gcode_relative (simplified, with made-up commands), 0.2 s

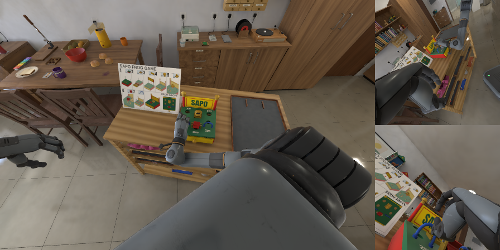R 520 -278 1000, 62 -66 -43, 29 -32 90, 6, tips 17 31 108, 25 62 109, 6 44 75, -13 40 66. L 515 257 1157, -2 0 -100, -17 98 0, 35, tips 17 -21 123, 26 -72 125, 6 -73 124, -15 -73 121. Base. Head -33 54. Camera 111 -40 1598, 49 -32 -81, -55 -84 0

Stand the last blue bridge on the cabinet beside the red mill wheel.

T1 G91 G1 X-12.4 Y7.7 Z26.1 A0.0 B0.0 C0.0 S5.8
